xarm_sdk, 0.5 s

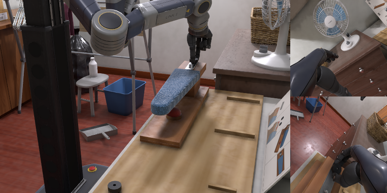R 461 38 143, 0 -1 -100, -8 100 -1, 23, tips 15 28 124, 24 65 125, 6 66 125, -10 40 61, -21 40 56. L 323 357 243, 34 0 -94, -94 0 -34, 96, tips 15 12 123, 21 -106 124, 4 -106 125, -13 -107 122, -28 -104 102. Base. Camera 704 -1077 477, -33 86 -39, 93 35 -1
right.set_servo_cartesian([461.1, 37.7, 143.4, -179.3, 0.1, -175.1])
right.set_gripper_position(203)
right.move_thumb(14.5, 27.7, 124.0)
right.move_index(23.9, 65.2, 125.3)
right.move_middle(6.2, 66.2, 125.0)
right.move_ring(-9.8, 40.1, 61.4)
right.move_little(-21.2, 39.8, 55.6)
left.set_servo_cartesian([323.0, 357.2, 242.7, -160.1, 0.2, -90.1])
left.set_gripper_position(850)
left.move_thumb(15.0, 12.0, 123.1)
left.move_index(21.1, -105.7, 124.2)
left.move_middle(4.0, -106.2, 125.3)
left.move_ring(-12.6, -106.9, 121.5)
left.move_little(-28.2, -104.4, 102.2)
base.move(0.0, 0.0, 0.0)

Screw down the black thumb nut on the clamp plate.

right.set_servo_cartesian([461.0, 37.7, 143.8, -179.6, 0.0, -232.0])
right.set_gripper_position(72)
right.move_thumb(15.9, 33.1, 122.5)
right.move_index(23.1, 61.0, 124.3)
right.move_middle(6.5, 63.1, 123.9)
right.move_ring(-9.8, 41.1, 58.8)
right.move_little(-21.2, 40.8, 53.0)
left.set_servo_cartesian([323.3, 357.2, 242.6, -160.1, 0.3, -90.1])
